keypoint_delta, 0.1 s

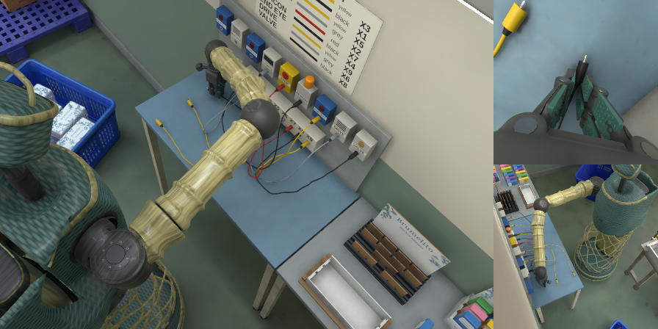R -41 1391 1129, 0 100 1, 52 -1 85, 13. Base. Camera 2272, 5 87 49, 100 -6 0

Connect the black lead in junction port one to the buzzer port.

R494464495506500511496501487
